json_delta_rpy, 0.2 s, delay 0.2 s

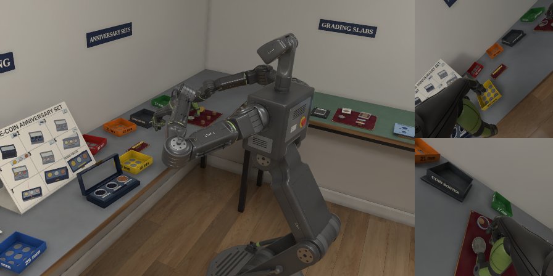R 637 -225 36, 2 0 -100, 99 -11 2, 27, tips 16 18 106, 16 77 108, 6 43 74, -9 40 66, -21 39 60. L 382 280 202, -1 0 -100, -100 0 1, 77, tips 15 -1 125, 24 -93 125, 6 -93 125, -10 -40 66, -22 -39 60. Base. Camera -615 1446 944, 50 -74 -45, -81 -59 6

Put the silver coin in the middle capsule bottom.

{"right": {"position": {"x": -0.7, "y": -0.3, "z": -7.7}, "grip": 0.29}, "left": {"grip": 0.79}}
